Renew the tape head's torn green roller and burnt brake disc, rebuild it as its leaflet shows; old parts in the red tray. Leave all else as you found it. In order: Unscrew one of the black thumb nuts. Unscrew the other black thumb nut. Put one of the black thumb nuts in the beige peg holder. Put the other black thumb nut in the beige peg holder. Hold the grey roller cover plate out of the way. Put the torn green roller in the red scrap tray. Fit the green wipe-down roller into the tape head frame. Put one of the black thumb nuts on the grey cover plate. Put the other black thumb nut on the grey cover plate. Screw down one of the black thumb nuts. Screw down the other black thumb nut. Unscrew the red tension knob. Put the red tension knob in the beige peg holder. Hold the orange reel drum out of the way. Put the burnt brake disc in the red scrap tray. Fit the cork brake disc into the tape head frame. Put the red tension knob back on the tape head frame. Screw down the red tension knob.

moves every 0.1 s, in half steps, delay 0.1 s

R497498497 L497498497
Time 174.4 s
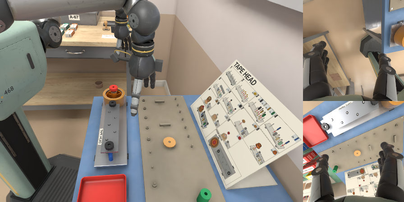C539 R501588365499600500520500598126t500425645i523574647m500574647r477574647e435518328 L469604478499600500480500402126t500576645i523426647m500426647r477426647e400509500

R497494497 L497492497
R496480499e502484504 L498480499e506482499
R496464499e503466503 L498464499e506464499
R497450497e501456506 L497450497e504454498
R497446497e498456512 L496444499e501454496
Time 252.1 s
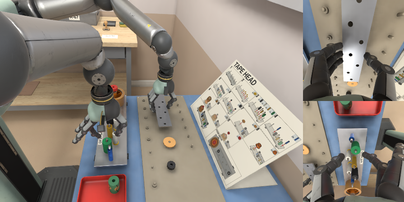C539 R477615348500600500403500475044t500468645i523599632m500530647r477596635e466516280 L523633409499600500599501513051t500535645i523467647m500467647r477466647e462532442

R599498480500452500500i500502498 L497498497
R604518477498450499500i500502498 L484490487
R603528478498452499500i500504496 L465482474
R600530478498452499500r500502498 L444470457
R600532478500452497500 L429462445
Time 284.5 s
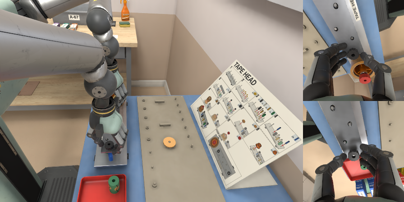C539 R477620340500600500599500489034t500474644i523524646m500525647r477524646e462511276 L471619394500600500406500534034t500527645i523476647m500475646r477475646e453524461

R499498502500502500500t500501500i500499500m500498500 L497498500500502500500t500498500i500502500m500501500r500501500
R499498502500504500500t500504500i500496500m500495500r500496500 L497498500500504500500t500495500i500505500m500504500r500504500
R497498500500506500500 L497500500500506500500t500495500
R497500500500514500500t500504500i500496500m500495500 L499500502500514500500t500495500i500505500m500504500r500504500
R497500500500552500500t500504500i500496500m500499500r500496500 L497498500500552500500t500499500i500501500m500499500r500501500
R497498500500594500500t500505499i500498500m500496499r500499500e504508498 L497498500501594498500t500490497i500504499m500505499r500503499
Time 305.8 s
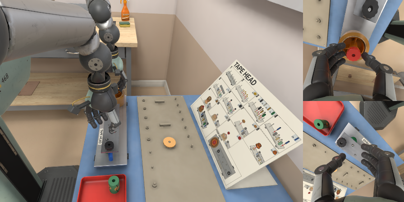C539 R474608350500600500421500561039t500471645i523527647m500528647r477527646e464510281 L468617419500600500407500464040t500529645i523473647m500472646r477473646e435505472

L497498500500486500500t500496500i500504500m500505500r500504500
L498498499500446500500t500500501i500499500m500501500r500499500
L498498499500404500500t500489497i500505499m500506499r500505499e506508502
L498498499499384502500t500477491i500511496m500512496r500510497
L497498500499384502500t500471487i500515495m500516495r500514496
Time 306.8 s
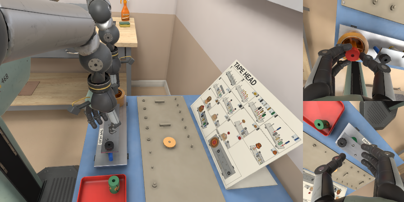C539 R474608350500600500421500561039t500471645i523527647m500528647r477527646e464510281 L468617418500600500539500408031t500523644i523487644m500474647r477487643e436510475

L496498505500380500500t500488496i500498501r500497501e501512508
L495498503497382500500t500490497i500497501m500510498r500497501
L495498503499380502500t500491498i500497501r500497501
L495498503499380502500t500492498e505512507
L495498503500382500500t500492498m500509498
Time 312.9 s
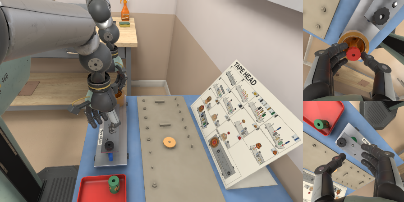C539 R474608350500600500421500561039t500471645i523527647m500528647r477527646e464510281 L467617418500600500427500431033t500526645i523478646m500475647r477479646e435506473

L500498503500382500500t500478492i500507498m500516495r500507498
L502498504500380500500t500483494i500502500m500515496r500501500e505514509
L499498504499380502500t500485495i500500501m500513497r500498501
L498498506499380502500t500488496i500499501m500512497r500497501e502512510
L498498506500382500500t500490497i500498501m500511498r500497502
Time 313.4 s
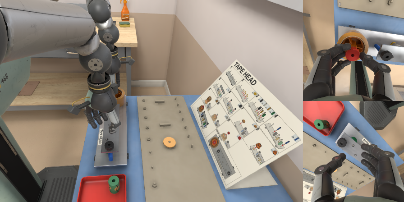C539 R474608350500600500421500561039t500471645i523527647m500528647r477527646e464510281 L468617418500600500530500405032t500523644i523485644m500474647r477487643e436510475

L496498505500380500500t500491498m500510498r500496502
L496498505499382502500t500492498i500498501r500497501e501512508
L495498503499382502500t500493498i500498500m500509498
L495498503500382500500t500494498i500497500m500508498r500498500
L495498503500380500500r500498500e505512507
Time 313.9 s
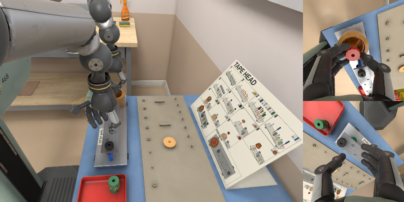C539 R474608350500600500421500561039t500471645i523527647m500528647r477527646e464510281 L468617418500600500599500483033t500525645i523483645m500474647r477483645e437513477

L496498502499380502500
L496500502499380502500t500491497i500501500m500509498r500501500e505512504
L494498501499380502500t500489497i500502500m500510498
L494498501499382502500t500488497m500511498r500502500
L496498499499380502500i500502500m500511497e505512504
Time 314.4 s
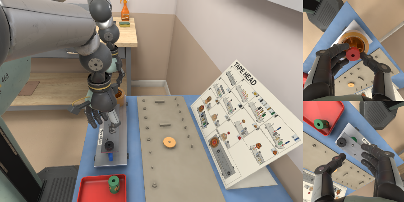C539 R474608350500600500421500561039t500471645i523527647m500528647r477527646e464510281 L468617419500600500558500581033t500525645i523481645m500474647r477482645e437516479

L496498499499380502500t500490497m500512497
L496498499499382502500t500492498i500500501m500510498e504510501
L497498497499382502500t500494498i500498500m500509498r500499500
L497498497500382500500t500496499m500508498r500498500
L498498499500382500500t500497499i500497500r500497500e504510501
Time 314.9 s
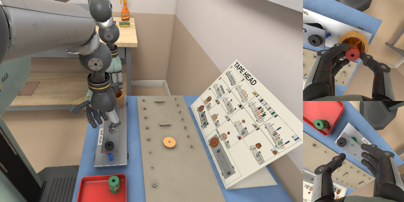C539 R474608350500600500421501561039t500471645i523527647m500528647r477527646e464510281 L467617419500600500453500588033t500524645i523483646m500473648r477483645e438520481

L498498499499382502500r500497501
L498498499499388502500t500495499i500499501m500509498r500499501e503508500
L500498500500430500500t500492498i500501500m500510497r500501500
L500498500t500490497i500503499m500511497r500503499
Lt500491498i500502500m500509498
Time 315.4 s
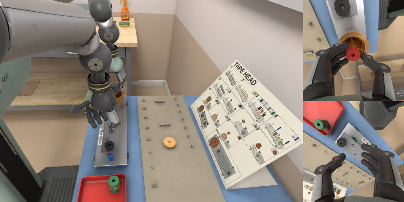C539 R474608350500600500421500561039t500471645i523527647m500528647r477527646e464510281 L467617419500600500401500512033t500525645i523480646m500474647r477481646e439522481

Li500501500m500509498r500501500
Lt500493498m500507498
Lt500498499m500503499
L500498500500512500500t500501500i500499500m500500499r500499500
L500498500500552500500m500499500
L498498499501596498500t500501500i500498500r500498500e500492497
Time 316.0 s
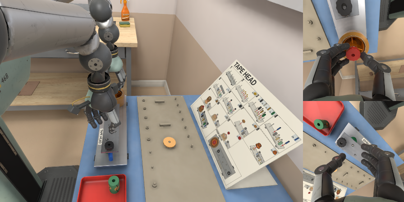C539 R474608350500600500421500561039t500471645i523527647m500528647r477527646e464510281 L467617419500600500401500514034t500526645i523482646m500474647r477482646e439522481

L497500500501616498500i500498500m500499500r500498500
L497500500501620498500t500503500i500496500m500497500r500496500e498488496
L498498499500618500500t500504500i500493500m500496500r500492500
L497498497501620498500i500493501r500492501
L496500499501620498500t500502500i500494501m500500499e498488493
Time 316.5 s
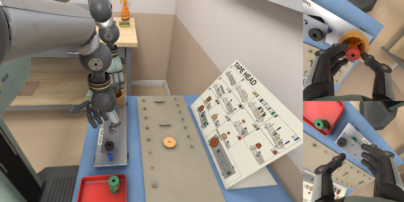C539 R474608350500600500421500561039t500471645i523527647m500528647r477527646e464510281 L468617419500600500459500591040t500529645i523478646m500471647r477478646e438519480

L497498500501620498500
L498498499500620500500r500498500
L498498499500618500500m500501500e498486493
L498498499501618498500
L497498500501618498500
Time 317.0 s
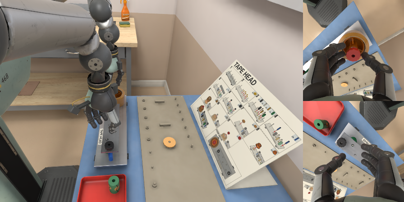C539 R474608350500600500421500561039t500471645i523527647m500528647r477527646e464510281 L467617419500600500564500577042t500530645i523472647m500471646r477472646e437516479

L498500499501618498500e499490494
L498500499501620498500
L497498500501620498500
L497498500501620498500e496486492
L497498500501620498500
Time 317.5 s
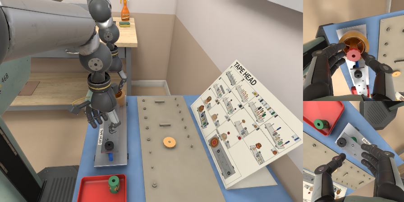C539 R474608350500600500421500561039t500471645i523527647m500528647r477527646e464510281 L467617419500600500599500488041t500530645i523472647m500471647r477471646e437513478

L498498499501618498500
L498498499500620500500e499488492
L497500500500620500500
L496498499501618498500
L498498499501618498500e497486487
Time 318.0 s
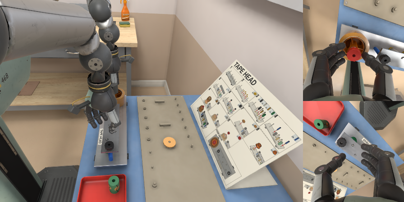C539 R474608350500600500421500561039t500471645i523527647m500528647r477527646e464510281 L467617419500600500521500402041t500530645i523472647m500471647r477471646e435509476

L498498499501620498500
L498498499501620498500
L497498500501620498500e499486489
L497500500500610500500
L497500500500570500500
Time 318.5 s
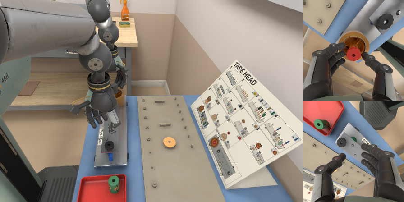C539 R474608350500600500421500561039t500471645i523527647m500528647r477527646e464510281 L467617419500600500422501437041t500530645i523472647m500471647r477471646e434506473

L498498499500526500500
hold
hold
L498498499500498500500t500498500i500502500m500502500r500501500
L498498499500496500500t500494500i500505500m500505500r500505500
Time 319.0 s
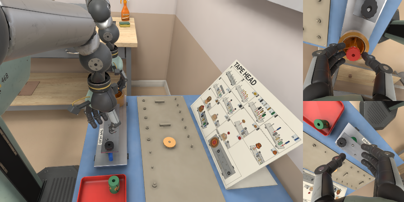C539 R474608350500600500421500561039t500471645i523527647m500528647r477527646e464510281 L467617419500600500407500464041t500530645i523472647m500471647r477471646e434505472

L497500500500494500500
L497500500500486500500t500494500i500505500m500505500r500505500
L497498500500446500500t500499499i500501500m500501500r500499500e502504501
L498498499500404500500t500489496i500505498m500506498r500504499
L500498500498386499500t500479492i500509497m500511497r500509498
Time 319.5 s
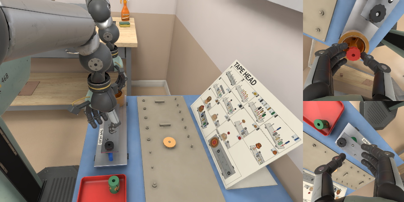C539 R474608350500600500421500561039t500471645i523527647m500528647r477527646e464510281 L467617419500600500421500439034t500526645i523477647m500474647r477476646e434505473

L499498502498382499500t500477491i500510497m500513496r500511497e504514508
L499498502500382500500i500508498m500514496
L500498503499380502500t500481493i500504499
L499498504499382502500t500485495i500501500m500512497r500500501e504512508
L498498506499382502500t500488496i500499501m500511498r500497501
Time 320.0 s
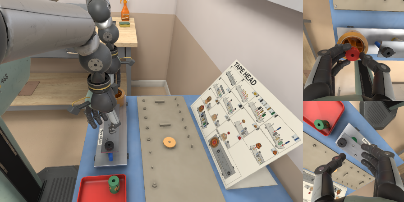C539 R474608350500600500421500561039t500471645i523527647m500528647r477527646e464510281 L467617418500600500519500402031t500522644i523486644m500474647r477486644e436509475

L498498506500380500500t500490497i500497501m500509498r500496501
L496498505500380500500t500492498i500497501m500508499r500496501e502512510
L496498505499380502500t500494498i500497501r500496501
L495498503499382502500t500494498i500497501e503512505
L495498503499382502500m500508498
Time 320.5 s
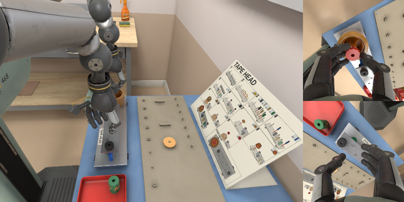C539 R474608350500600500421500561039t500471645i523527647m500528647r477527646e464510281 L468616418500600500596500473032t500524645i523483645m500474647r477481645e436512477

L495498503499380502500
L496498502499380502500t500492498e505512504
L496500502499382502500t500491498i500501500m500508498
L494498501499380502500t500490497r500501500
L494498501500380503500m500509498e504510501
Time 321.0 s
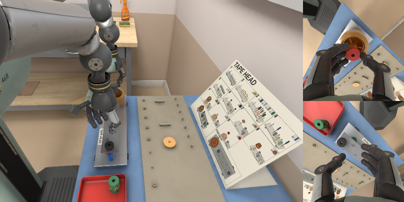C539 R474608350500600500421500561039t500471645i523527647m500528647r477527646e464510281 L468616419501600500567500574032t500524645i523482646m500474647r477480645e437516479

L496498499500382503500
L496498499500382500500t500492498m500508498
L496498499500382500500t500493498m500509498r500499500e505510504
L497498497499382502500i500499500m500507498
L497498497499382502500t500494498e504510501
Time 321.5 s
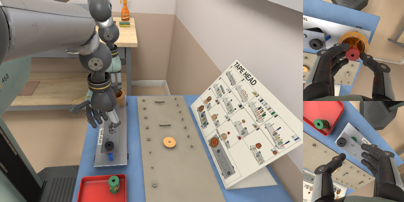C539 R474608350500600500421501561039t500471645i523527647m500528647r477527646e464510281 L467616419500600500463500593032t500524645i523482646m500474647r477481645e438519480

L498498499499382502500t500494499m500508498
L498498499500380500500m500509498e503508503
L498498499500390500500t500493498e499488494
L498498499500430500500e496480492
hold
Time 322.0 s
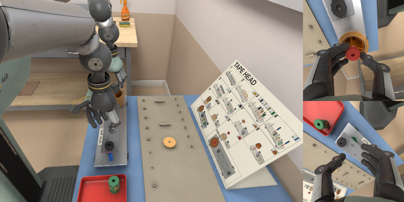C539 R474608350500600500421500561039t500471645i523527647m500528647r477527646e464510281 L467616419500600500401500515032t500524645i523481646m500474647r477480645e438520481

Lt500493498
hold
Lt500495499m500506499
Lt500498500m500502500
L500498500500510500500t500501500m500499500
L500498500500552500500i500499500r500499500
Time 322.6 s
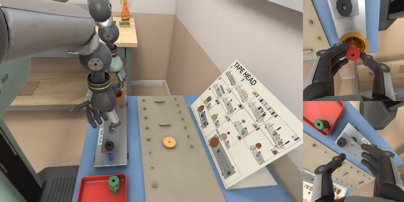C539 R474608350500600500421500561039t500471645i523527647m500528647r477527646e464510281 L467616419500600500401500512033t500525645i523481646m500474647r477480645e438518480

L498500499501596498500t500501500i500498500m500499500r500498500e501492496
L498500499501616498500m500499500
L498498499501620498500t500502499i500496500m500497500r500496500e498486493
L497498500501620498500t500505499i500493500m500496499r500495500
L497498500501620498500t500505499i500493501m500498500r500494501e498488493
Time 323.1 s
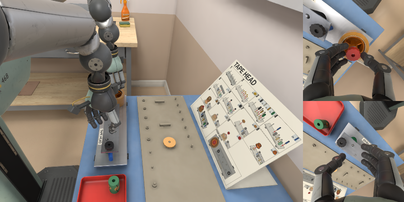C539 R474608350500600500421500561039t500471645i523527647m500528647r477527646e464510281 L468616419500600500449500586038t500527645i523479646m500471647r477477645e437516479

L497500500500618500500t500503500m500500499
L498500499500620500500t500501500i500497501m500501500r500497501e499488492
L498500499501620498500
L498498499501620498500m500501500
L497498500501618498500i500499500e498486490
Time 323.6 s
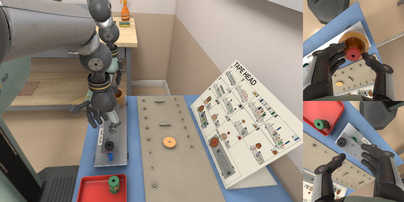C539 R474608350500600500421500561039t500471645i523527647m500528647r477527646e464510281 L468616419500600500555500583043t500531645i523472647m500471647r477472647e436513478

L497498500501620498500
L497498497501620498500
L498498499501620498500e498488490
L497498500501620498500
L497498500501620498500e498486490
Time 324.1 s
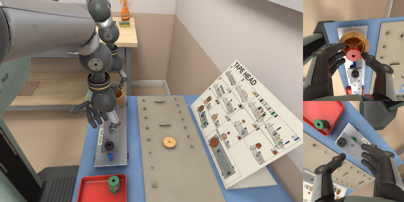C539 R474608350500600500421500561039t500471645i523527647m500528647r477527646e464510281 L468616419500600500599500487042t500531645i523472647m500471647r477472647e435510476

L497498500501618498500
L498500499500618500500
L498500499500618500500e504506501
L498498499501618498500
L497498500501620498500
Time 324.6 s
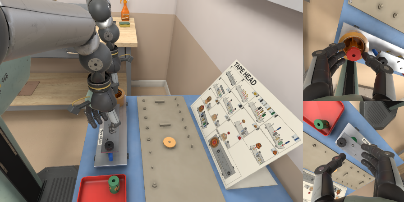C539 R474608350500600500421500561039t500471645i523527647m500528647r477527646e464510281 L467616418500600500533500405042t500531645i523472647m500471647r477472647e435507475

L497498500501620498500
L498498499501618498500e502506501
L498498499501620498500
L497498500501620498500
L497498500501610498500
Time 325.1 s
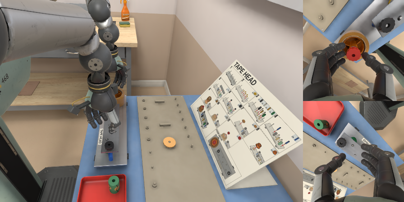C539 R474608350500600500421500561039t500471645i523527647m500528647r477527646e464510281 L467616419500600500428500430042t500531645i523472647m500471647r477472647e435507474

L498500499500568500500
L498500499500524500500
hold
hold
L497498500500498500500t500499500i500502500m500502500r500502500
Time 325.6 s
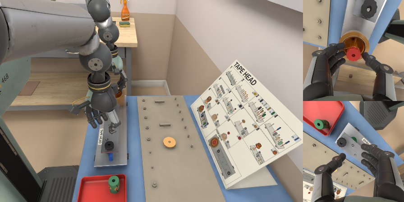C539 R474608350500600500421500561039t500471645i523527647m500528647r477527646e464510281 L467616419500600500406500465042t500531645i523472647m500471647r477472647e434506474

L497498500500496500500t500495500i500505500m500505500r500505500
L498498499500494500500
L498498499500486500500t500495500i500505500m500505500r500505500
L498498499500446500500t500495500m500501500
L497498500499404502500t500497499m500502499
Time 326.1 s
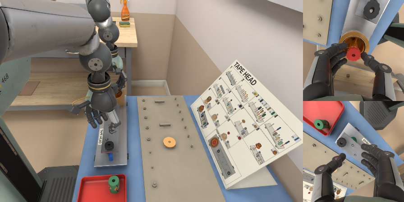C539 R474608350500600500421500561039t500471645i523527647m500528647r477527646e464510281 L467616419500600500410500455034t500527645i523477647m500475647r477477647e434507474

L497498500499384502500t500493498i500503499m500505499r500502499e506514508
L498498499500382500500t500489496i500504498m500507498r500504498
L500498500500380500500
L499498502500380500500t500489497i500504499m500508498r500504499e504514508
L499498502500380500500m500509498
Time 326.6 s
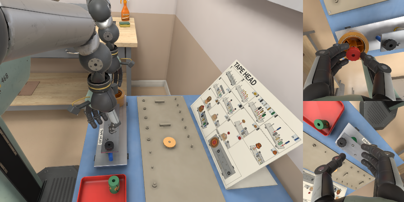C539 R474608350500600500421500561039t500471645i523527647m500528647r477527646e464510281 L467616418500600500496500400032t500525644i523481645m500475647r477481645e436510476

L499498502500380500500e503510505
L497498503497382500500
L497498503499380502500t500489497i500501500r500501500e502512507
L497498503499380502500
L497498503500380500500
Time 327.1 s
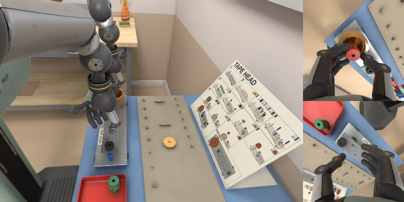C539 R474608350500600500421500561039t500471645i523527647m500528647r477527646e464510281 L468616418500600500588500452032t500525645i523484645m500475647r477484645e436514478

L495498503500380500500t500490497e505510504
L496498502499382502500
L496498502499382502500t500491497i500499500r500499500
L496498502499382502500t500492498e503510503
L494498501499380502500r500499501
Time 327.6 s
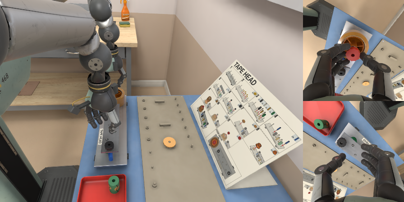C539 R474608350500600500421500561039t500471645i523527647m500528647r477527646e464510281 L468616418500600500581500558032t500524644i523484645m500474647r477484645e437517480

L496498499500382500500
L496500499499382502500e504510501
L497500500499380502500
L497498500499380502500e501502498
L497498497499380502500e499488492
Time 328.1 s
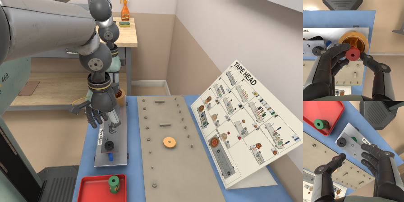C539 R474608350500600500421500561039t500471645i523527647m500528647r477527646e464510281 L467616419500600500484500599032t500524644i523483645m500474647r477483646e438519481

L497498497500380500500t500493499
L498498499500382500500t500494499i500500501e504508501
L498498499497382500500m500509498
L498498499499390502500t500495498i500499500m500508498r500499500e503508503
L498494499500428500500t500496498i500499500m500507498
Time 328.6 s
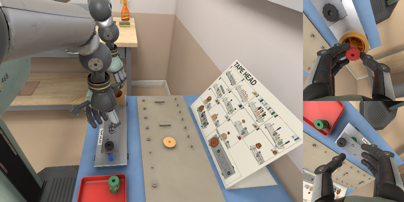C539 R474608350500600500421500561039t500471645i523527647m500528647r477527646e464510281 L467616419500600500405500530032t500524645i523483646m500474647r477483646e438520481

L498492499t500497499i500498500m500506499r500498500
Lm500508498
Lt500494498i500501500m500509498r500501500
Lt500491498i500502500m500510498r500502500
Lt500490497m500511497r500503499
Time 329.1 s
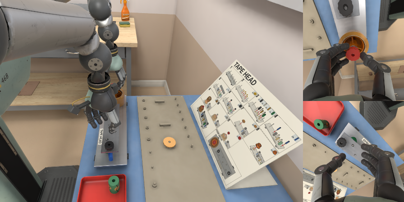C539 R474608350500600500421500561039t500471645i523527647m500528647r477527646e464510281 L467615419500600500400500510033t500525645i523482645m500474647r477482646e438520481

L498496499i500502500
L498490499t500492498i500501500m500509498r500501500
L498482499t500494498r500499500
L500472500500502500500t500495499i500499500m500508498r500499501
L506470499500508500500t500496499i500498500e489470491
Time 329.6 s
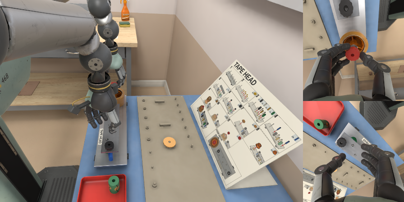C539 R474608350500600500421500561039t500471645i523527647m500528647r477527646e464510281 L467613418500600500401500510032t500524645i523484645m500474647r477483645e437519481

L538482492500518500500t500497499m500508498r500498500e504466470
L572500484500526500500r500499500e529484454
L592522482500528500500m500507498e547508448
L598538481500530500500t500495499m500509498e554524446
L596544483500532500500t500492498i500501500m500510498r500501500e555536445
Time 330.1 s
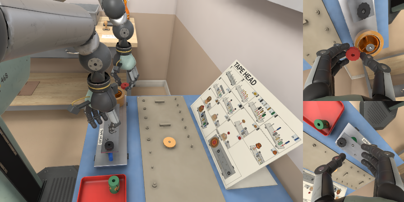C539 R474608350500600500421501561039t500471645i523527647m500528647r477527646e464510281 L484613416500600500405500530033t500525645i523482646m500474647r477482646e441514473

L592544482500532497500i500502500r500502500
L590546481500532497500
L589548482500530497500t500493498m500509498r500501500
L592552482500530497500t500495499i500499500r500499500
L585556484501530498500t500497499m500508498
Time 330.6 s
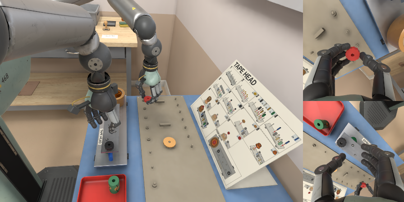C539 R474608350500600500421501561039t500471645i523527647m500528647r477527646e464510281 L510626411499600500417500556032t500524645i523483646m500474647r477484646e455524456

L560554487501524498500t500498499i500498500m500507498r500498500
L533550494500516497500t500498500i500498501r500498501
L511534499m500508498
L502520501t500494499i500501500m500509498r500501500
L497508500t500493498
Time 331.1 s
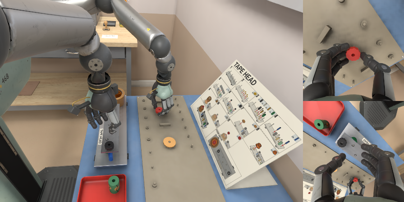C539 R474608350500600500421500561039t500471645i523527647m500528647r477527646e464510281 L522638409500600500427500568033t500526645i523481646m500475647r477481646e462535443

L497502500m500507498
L497502500500502500500t500495499i500500499r500500499
Lt500496499i500499500m500507499r500499500
hold
Ri500501500r500501500 Lt500495499i500500501m500508499
Rt500493502i500511502m500506502r500512503 Lm500508498
Rt500478505i500531503m500521504r500535502
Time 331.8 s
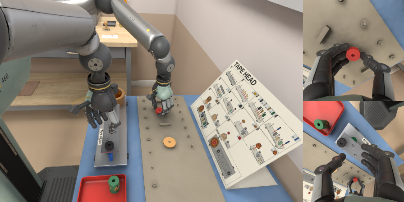C539 R474608350500600500421500561039t500471645i523527647m500528647r477527646e464510281 L522638409500600500428500569033t500525645i523482646m500475647r477482646e462535443

Rt500463503i500561491m500536502r500554495
Rt500463499i500557486m500539498r500560483
Rt500470496i500539485m500528496r500544481
Rt500482495i500518489
Rt500490497i500510492r500510492
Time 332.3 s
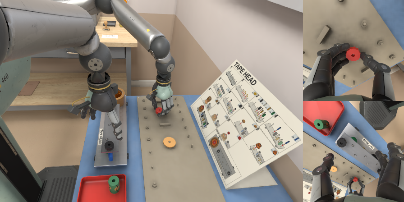C539 R474608350500600500421500561117t500434648i523590638m500569648r477592637e464510281 L522638409500600500428500569032t500525645i523482646m500475647r477482646e462535443

Ri500508494
Rt500498499i500507495 L497498500
hold
hold
hold
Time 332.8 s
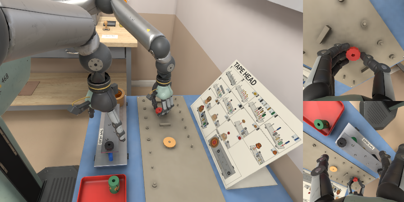C539 R474608350500600500421500561126t500425645i523603629m500574647r477602629e464510281 L522638409500600500428500569033t500525645i523482646m500475647r477482646e462535443

L497498500
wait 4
R497498500500498500500t500504500m500496500 L497500500t500497499m500504499
Rt500508500m500493500 L497502500500498500500t500501500m500500501
Rt500510500m500490500 Li500499500m500499500r500499500
Rt500511500m500490500 Lt500501500
Rt500509500m500490500 Lt500501500i500498500m500499499r500498500
